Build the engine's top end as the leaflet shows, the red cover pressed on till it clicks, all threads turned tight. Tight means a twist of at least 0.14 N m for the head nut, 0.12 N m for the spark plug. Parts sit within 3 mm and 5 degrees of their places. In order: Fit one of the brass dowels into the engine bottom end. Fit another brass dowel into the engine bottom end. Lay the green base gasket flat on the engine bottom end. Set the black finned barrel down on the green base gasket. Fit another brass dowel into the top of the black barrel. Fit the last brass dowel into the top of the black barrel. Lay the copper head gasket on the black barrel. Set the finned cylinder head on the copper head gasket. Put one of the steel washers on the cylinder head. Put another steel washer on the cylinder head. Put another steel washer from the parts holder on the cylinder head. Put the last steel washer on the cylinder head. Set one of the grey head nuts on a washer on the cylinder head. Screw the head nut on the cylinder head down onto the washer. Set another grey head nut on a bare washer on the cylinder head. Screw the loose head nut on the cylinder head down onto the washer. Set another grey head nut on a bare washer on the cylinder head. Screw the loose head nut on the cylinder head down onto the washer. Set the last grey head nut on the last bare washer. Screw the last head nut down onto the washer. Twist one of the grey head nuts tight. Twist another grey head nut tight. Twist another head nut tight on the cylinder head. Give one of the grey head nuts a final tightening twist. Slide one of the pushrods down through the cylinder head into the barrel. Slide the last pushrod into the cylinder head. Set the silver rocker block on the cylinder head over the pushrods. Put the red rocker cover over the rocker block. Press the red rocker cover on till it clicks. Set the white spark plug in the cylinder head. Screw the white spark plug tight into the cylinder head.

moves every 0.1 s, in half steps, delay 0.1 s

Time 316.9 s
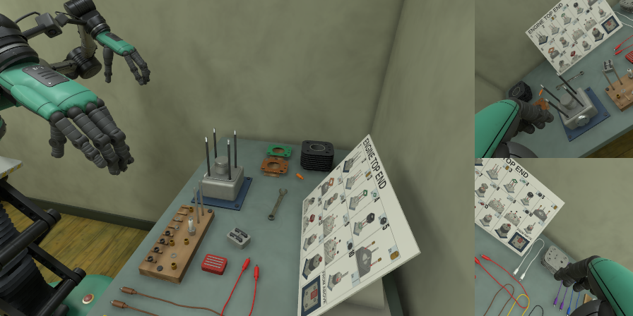C530 R444550337500600500597500477096t515488623i521606624m504606625r487607622l472604602e357541300 L412550459501600500403501522096t515512623i521394624m504394625r487393622l472396602e349549524

hold
R500500502
R501502508506500499500
R502506518514500498500
R501512530522498498500e495508492
R503514544530498499500e495506492
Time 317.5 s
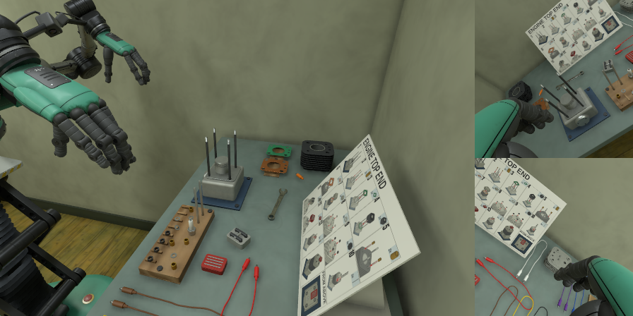C530 R444551340501600506597501477096t515488623i521606624m504606625r487607622l472604602e357542300 L412550459501600500403501522096t515512623i521394624m504394625r487393622l472396602e349550524

R502516556540500500500e495512492
R499514568550500500500e493518491
R494510577561502503500e491524489
R489502584571506508500e491522487
